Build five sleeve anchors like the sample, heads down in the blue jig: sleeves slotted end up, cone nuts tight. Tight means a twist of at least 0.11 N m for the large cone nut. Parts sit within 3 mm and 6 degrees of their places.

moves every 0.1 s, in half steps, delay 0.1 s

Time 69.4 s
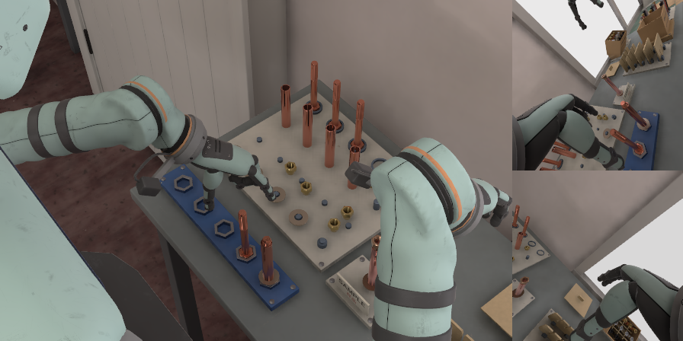C551 R554680373500600500580500560081t513490603i518589604m503590605e526686305 L493714414511599495401511493047t513502605i512421606m506464563e394689419

L550516536475498500500t500489500i500509500e547498522
L556536542470498500500t500496500i500502500e551500517
L553552541468498500500t500491500i500506500m500500498e552500512
L547560535467496498500t500497500i500504500m499500500
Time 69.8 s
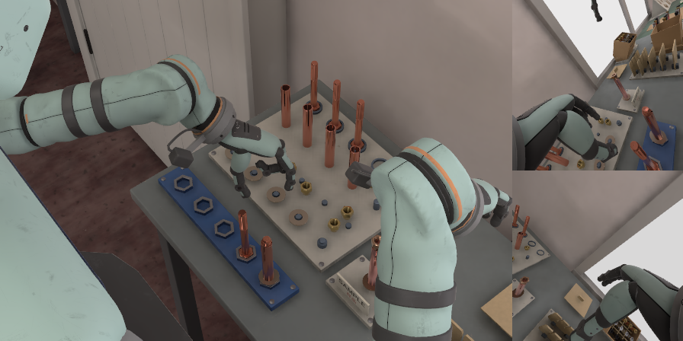C551 R554680373500600500580500560081t513490603i518589604m503590605e527686305 L503718421510597477401508490029t513490604i513432606m506464563e403688425

L536568528469496499500t500498500i500503500
L528570521472496500500t501494499i501508499m500500499
L516558512481498499500t500499500i500502500m501500500
L505542504492498498500i499500500
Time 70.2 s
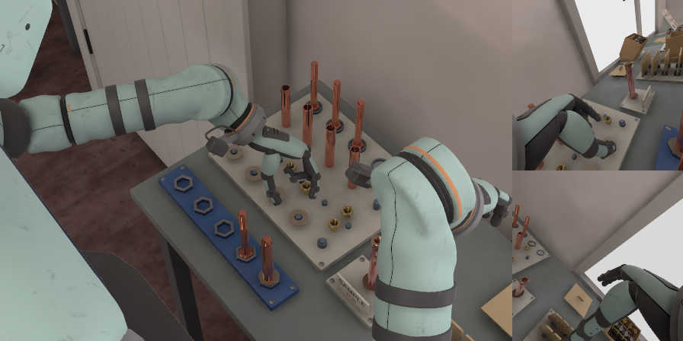C551 R554680373500600500580500560081t513490603i518589604m503590605e526686305 L512733427511588455401505486024t513486604i513436605m505464562e414688425

L500526500i500497500m500500501
L499512498i500498500
L499504498t500501500
hold
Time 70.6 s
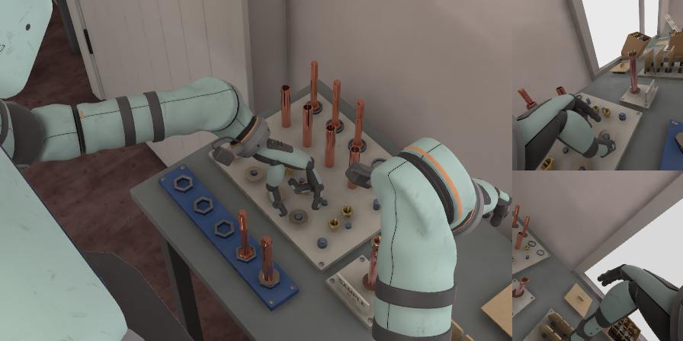C551 R554680373500600500580500560081t513490603i518589604m503590605e526686305 L513739428512586451401506485023t513485604i513436605m505464562e417690423

hold
hold
L499508498501500502500
L499518498
